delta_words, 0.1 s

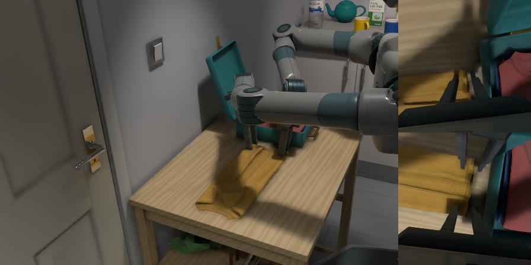R 264 842 1390, -12 99 3, 50 3 87, 36. L 151 842 1456, 9 99 -9, 49 3 87, 37. Base. Camera 858, -3 47 88, 100 7 0

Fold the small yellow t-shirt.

R left 1 down 4 tipnear 2 tipleft 1 close 4 L left 1 down 4 near 1 tipnear 2 tipleft 1 close 4 B500500500
